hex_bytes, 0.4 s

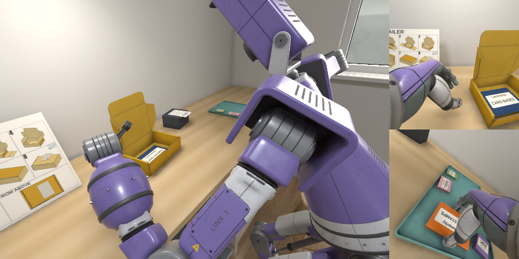R 364 497 1171, -2 100 1, -77 -2 64, 70, tips 15 2 124, 21 87 125, 4 88 125, -12 87 121. L -281 375 554, 13 81 57, 91 13 -39, 32, tips 15 -23 124, 24 -70 125, 6 -70 125, -10 -40 66. Base. Camera 516, -2 45 89, 100 4 0

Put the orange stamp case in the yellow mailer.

8058087098008008006BB800800800800800800800800800800800800800800800800800800AA1800800800800800800800800800800800800800800800
